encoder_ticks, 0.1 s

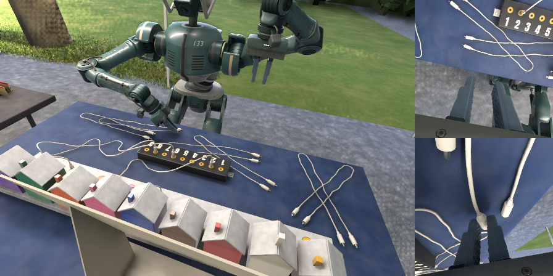R joints 73 31 -88 109 95 -57 143, 351 39 33, -20 58 -79, -95 -32 0, 11. L joints 144 62 -112 96 -62 113 -145, 386 352 338, 0 0 -100, 0 -100 0, 23. Torso joints 259. Base. Camera 1063 365 597, -77 -19 -62, -29 96 7
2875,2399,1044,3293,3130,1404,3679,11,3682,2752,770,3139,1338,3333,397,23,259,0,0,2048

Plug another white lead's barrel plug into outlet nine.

2953,2349,1051,3282,3157,1303,3692,0,3682,2752,770,3140,1338,3332,397,23,259,0,0,2048
